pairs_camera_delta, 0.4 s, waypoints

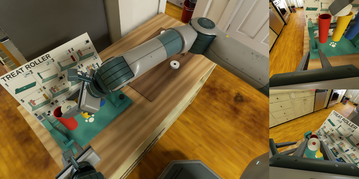R -230 61 552, -71 39 59, -2 -84 54, 56. L -247 232 606, -54 -7 84, 69 -61 39, 40. Base. Camera 1623, 0 -54 -84

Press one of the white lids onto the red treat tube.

R: position x=-3 y=+1 z=+0 rotation rx=+0.0 ry=-0.5 rz=+0.2 grip=-10 | L: position x=+1 y=-1 z=+0 rotation rx=+0.0 ry=+0.0 rz=+0.1 | base forward=+0 left=+0 turn_left=+0.0
